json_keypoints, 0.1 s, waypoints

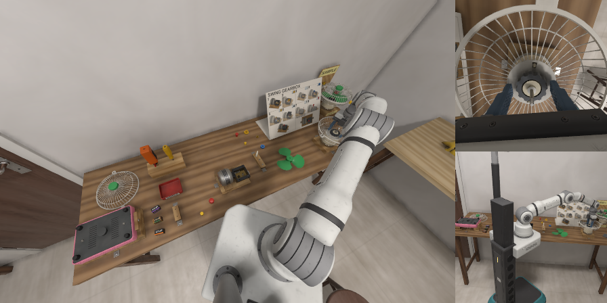R 756 -259 124, 0 0 -100, -59 -81 0, 62. Base. Head 17 56. Camera -8 171 795, 54 17 -82, 30 -96 0
{"arm": {"points": [756.0, -259.3, 243.7, 779.9, -226.2, 123.6, 731.3, -292.6, 123.8]}, "base": [0.0, 0.0, 0.000], "head": [0.300, 0.970]}

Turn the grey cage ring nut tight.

{"arm": {"points": [755.7, -260.2, 244.0, 768.0, -243.4, 124.0, 742.8, -277.4, 124.1]}, "base": [0.1, 0.0, -0.001], "head": [0.295, 0.969]}
